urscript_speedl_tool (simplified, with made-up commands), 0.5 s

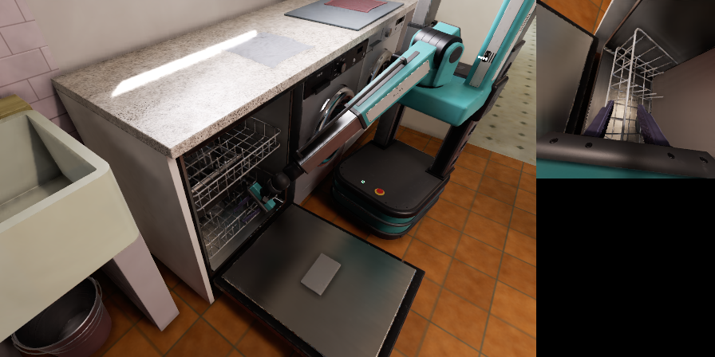R -122 1054 877, -67 74 -6, -66 -55 51, 53. Camera 1333, 0 69 73, 100 0 0

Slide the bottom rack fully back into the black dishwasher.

speedl(in_tool([0.004, -0.004, -0.071, 0.00, 0.00, 0.00]), a=5)
rq_move(149)
